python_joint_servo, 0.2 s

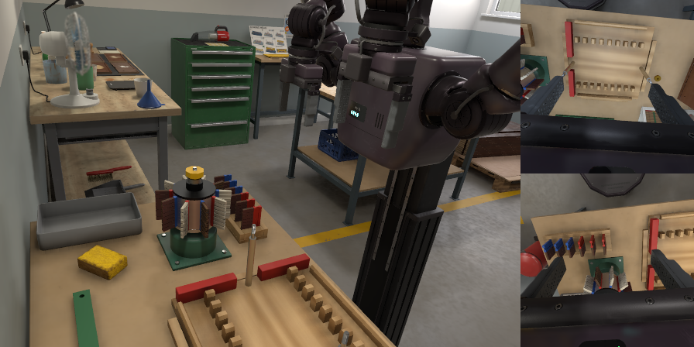R joints 163 28 -116 131 -52 54 -162, 300 -70 348, 0 0 -100, 1 100 0, 110. L joints -3 146 35 115 -78 60 143, 375 239 423, 0 0 -100, 0 100 0, 110. Torso joints 779. Base. Camera 812 688 609, -45 -79 -43, -89 46 9
right.servo_j([2.839, 0.485, -2.032, 2.293, -0.914, 0.942, -2.828])
right.gripper.move(0.110)
left.servo_j([-0.060, 2.550, 0.611, 2.005, -1.361, 1.046, 2.487])
left.gripper.move(0.110)
torso.move(0.779)
base.move(0.000, 0.000, 0.000)

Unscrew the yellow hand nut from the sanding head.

right.servo_j([2.833, 0.480, -2.031, 2.280, -0.924, 0.945, -2.788])
left.servo_j([-0.059, 2.550, 0.611, 2.006, -1.362, 1.046, 2.488])
